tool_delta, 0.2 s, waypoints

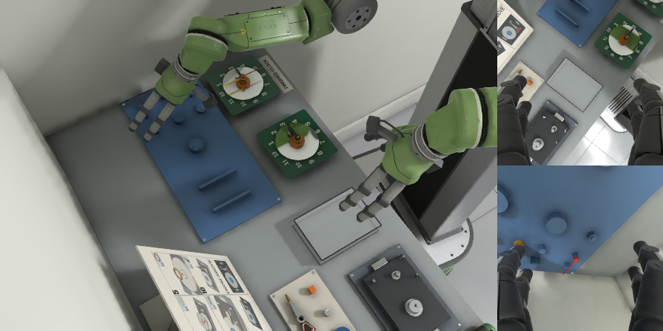R -191 1005 699, -49 87 -4, -37 -25 -90, 126, tips 17 -75 146, 18 74 147, -18 73 147, -18 -74 147. L 212 841 453, -39 91 14, 38 2 93, 126, tips 18 74 147, 18 -74 147, -18 -74 147, -18 74 147. Base. Camera 1054, 1 87 49, 100 -1 0

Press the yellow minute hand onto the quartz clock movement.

R516508498499500501500t501501501i500499500m500500500r500500499 L500499501500500500500 B500500500
